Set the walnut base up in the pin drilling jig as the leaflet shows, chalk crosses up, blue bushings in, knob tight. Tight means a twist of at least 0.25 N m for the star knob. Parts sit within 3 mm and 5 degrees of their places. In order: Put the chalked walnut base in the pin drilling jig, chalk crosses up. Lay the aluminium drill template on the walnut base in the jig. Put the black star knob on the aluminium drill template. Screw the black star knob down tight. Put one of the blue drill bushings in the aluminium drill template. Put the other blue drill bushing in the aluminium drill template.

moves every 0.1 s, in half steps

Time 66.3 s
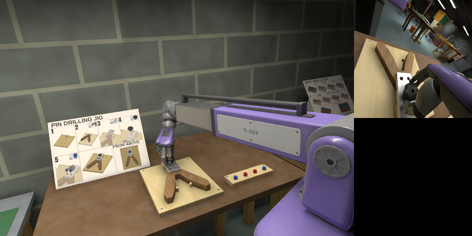C518 R485618461499600501477500403040t515520622i524574623m506574623r491531579l482532570e503566467

R501496498498456499500i500494500m501495500
R501496498500480500500t500499500i499497500m500497499
R501498498500514500500t501514495i498489498m500489496r500499497l501499498
R502500501501564498500t502528490i498483497m499483494r500499496l502499496
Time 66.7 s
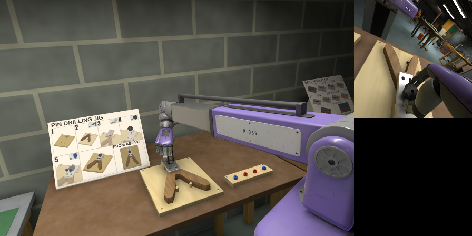C518 R485618461500600500482500402036t516521622i524571623m506572623r491531578l482532569e499566468

R502498501500604500500t501521493i499488498m500488496
R502498501500624500500t501523492i499487497m500487495r500499496l502499496
R502498501499626502500t501525492i498486497m500485495r500499496l501499496
R502498501499628502500t502531489i497481496m499480494r500499496
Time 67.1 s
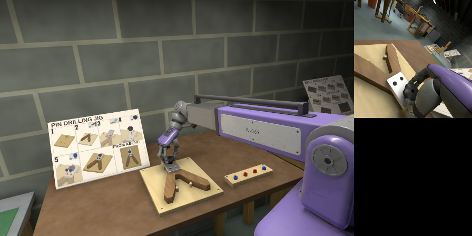C518 R485618461501600499417500444035t515522621i524571623m507572622r491530573l483531564e515566460

R502498501502628501500t502530489r500499496l501499496
R504498501502628501500t502529489i498482496m499482494r500499496l501500496
R504498501502626501500t502526492i498484497m500484495r500499496
R504498501502626501500t502522493i498487497m500486495r500499496l500500498
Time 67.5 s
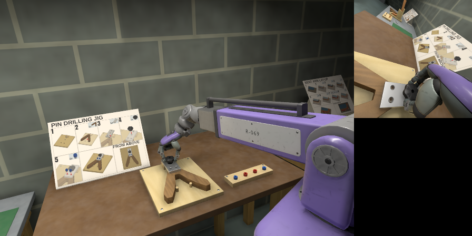C518 R484618461500600499401501514034t515522622i525570623m506572623r492529570l484530560e525565440

R504498499503624499500t501519495i498488498m499487496r500499496l500500498
R504500499503620499500t501516496i498490498m499488497r500500496
R504500499503616499500t501513497i498491498m499490497l500501499
R504500499503614499500t501511497r500500497
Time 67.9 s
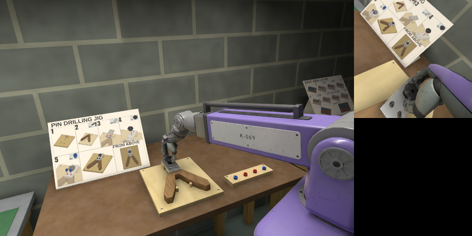C518 R484618461500600499449501586036t515521622i524571623m506572623r492528566l483531557e519565422

R504500499503614499500t501513497r500500497
R504498499501620498500t501518495i498488498m500487496
R504498499501626498500t501522494i498486498m500485496r500501498
R504498499501626496500t501524492i498485497m500484495r500501498
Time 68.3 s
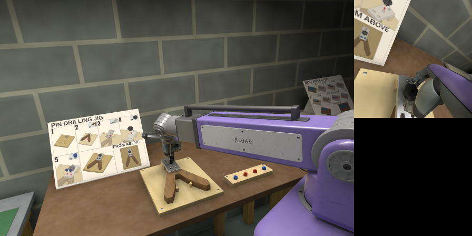C518 R485618461498600500526501597035t516521622i524570623m507571623r492528565l483531556e503565416

R505498498499626496500t501524493m499485495
R503498497499628497500t501522493i498487497m499486495
R503498497498626499500t500520495i498488498m499487496
R503498497498626499500t500520495
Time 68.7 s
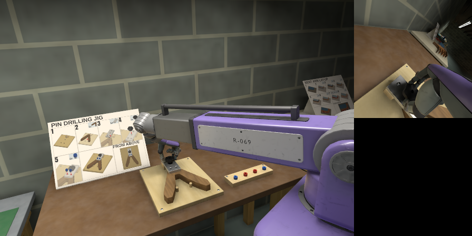C518 R485619461499600501589501545035t516521622i524570623m506571623r492529564l483531556e483565426

R503498499498620499500t500515496i499491498m500491497
R501498498499592497500t500505499i500497499m500497499r500500499l501500500
R501498498498556499500t501500500i500501500m500501500r500500501l501500500
R501498498498526499500t501499500r499500500l500500501
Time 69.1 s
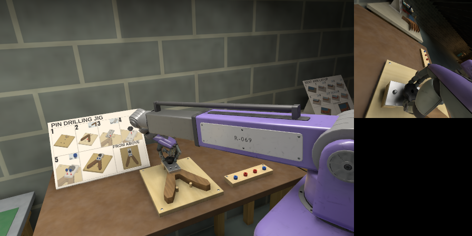C518 R485618461500600501600500492038t516520622i525572623m507573623r492529565l483531556e475566441

Ri499500500r499500500l499500500
Rt500499500i499500500m500500499r500500499
Rt500497500i500502500m500502500
Rt500494500i500508500m500507500r500500503l500500502
Rt500494500i499511499m500509499r500501507l500500508
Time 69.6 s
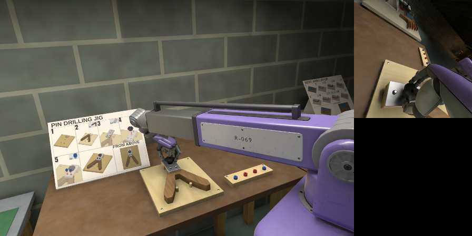C518 R485618461500600500600500490044t516517622i525575623m507576623r492529565l482531556e475566443

Rt499497500i499507499m500506499r500501506l500501510
Ri499502500m500502500r500502509
R504498499500486500500r500501503l500501503
R504500499500444500500r499501503l500501502
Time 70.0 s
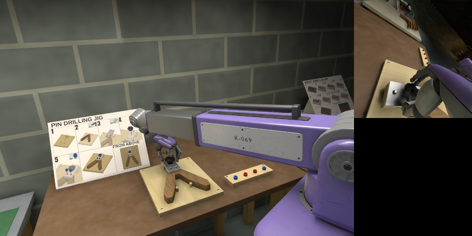C518 R485619461500600500600500493053t515514622i524582623m507582623r492530574l482532566e475566442

R503500499499404502500r499501503l500501505
R503498499500380500500
R503496499502374501500
R503496499502372501500
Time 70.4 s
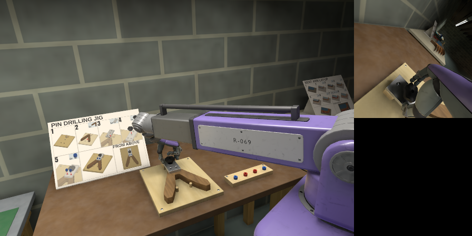C518 R485619461500600499586500550053t515514622i523581623m507581623r491531578l482532569e484566426

R501496498501374503500
R503498499501374503500
R503498499501374503500
R503498499501372503500
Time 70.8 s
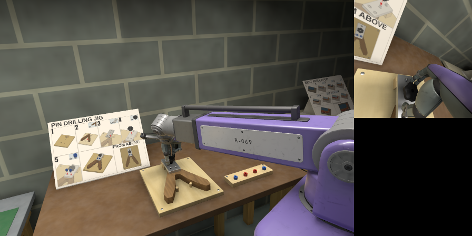C518 R485619461501600498510502599053t515514622i523581623m507581623r491531578l482533570e503565416

R503496499501376503500
R504496501503378503500
R504496501503382503500
R503496503501382504500
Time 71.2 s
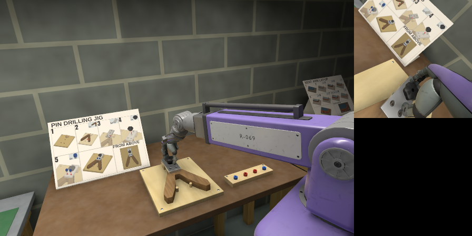C518 R485619461502600500436501576052t515514622i523581623m507580623r491531578l482533570e520565422

R501498503499380504500
R499498502499378504500
R500496500499376502500
R500496500499376502500
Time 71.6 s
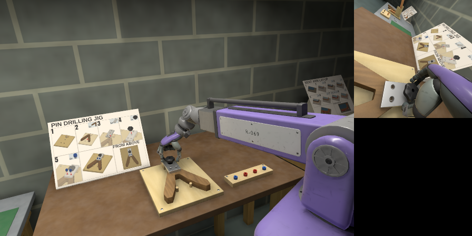C518 R485619461501600501400501507053t515514622i523581623m507581623r491531578l482533570e525565441

R502496501497374501500
R501498503497372501500
R501496503497372501500t500501500i500502500m500498500
R500498500498374499500t500504500i500498500m500494500
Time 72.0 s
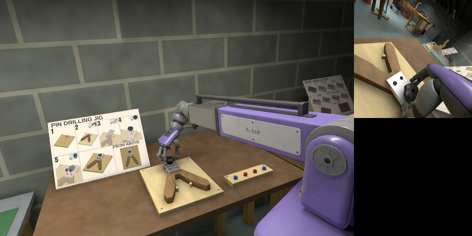C518 R485619461500600502428501431052t515514622i523582623m507581623r491531578l482533570e515566460

R500496500496378499500t500508500i500494500m500491500
R500498500496412499500t500511500i500491500m500489500
R500496500498454499500i500492500m500489500
Rt500501500i500492499m500500499
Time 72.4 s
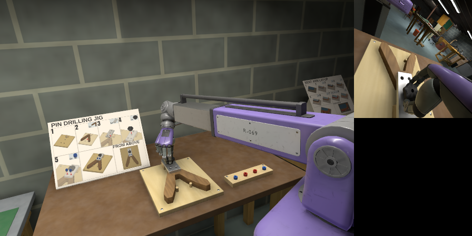C518 R485619461499600500479500402038t515521622i523574623m506573624r491531578l482533570e501566468

Rt500495500i500497500m500496499
R504498499498498499500t501509497i499491499m500490497r500499498l501500499
Rt503525491i498485497m499482494r501499496l501499497
Rt504535486i498478495m499477491l502499496
